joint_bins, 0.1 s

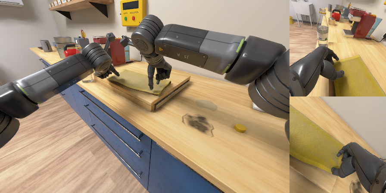R joints 136 11 -100 65 -100 95 -94, 666 -84 88, 4 1 -100, 80 -60 2, 27, tips 15 18 124, 15 76 125, 6 43 74, -10 40 66, -22 40 59. L joints 116 20 -80 64 -133 72 -63, 804 121 87, 59 -43 -68, -58 -81 1, 24, tips 15 -19 125, 15 -74 125, 6 -44 75, -10 -40 66, -21 -39 60. Torso joints 117. Head -4 16. Camera 233 -6 294, 85 -7 -53, -7 -100 2

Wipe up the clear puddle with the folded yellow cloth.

126 127 127 127 129 130 134 72 128 128 128 128 128 128 128 128 128 128 128 128 128 128 128 127 126 126 127 126 128 130 65 128 128 128 128 128 128 128 128 128 128 128 128 128 128 128 128 128 128
